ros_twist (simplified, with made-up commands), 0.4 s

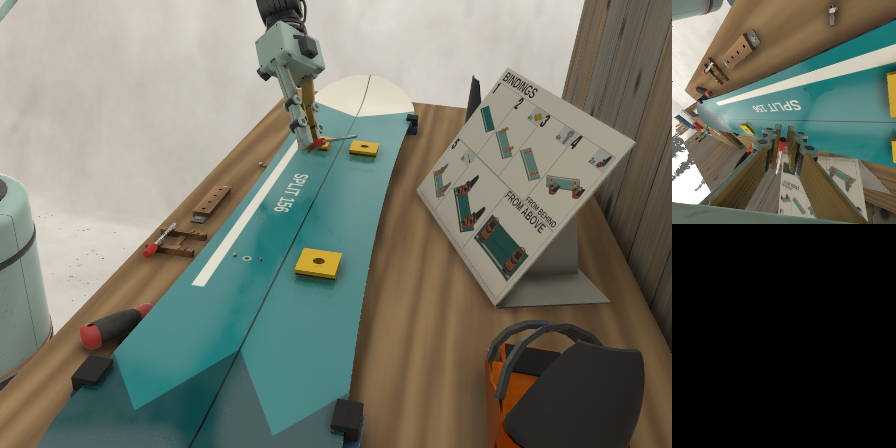R 378 -530 77, -70 -35 -63, 68 -61 -41, 12. Base. Camera -761 -725 483, 88 10 -46, 15 -99 7

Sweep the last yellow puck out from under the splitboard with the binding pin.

twist: {linear: {x: -0.035, y: -0.143, z: -0.015}, angular: {x: -0.11, y: -0.81, z: -0.87}}
gripper: {position: 0.000}
cmd_vel: {linear: {x: 0.000, y: 0.000}, angular: {z: 0.000}}
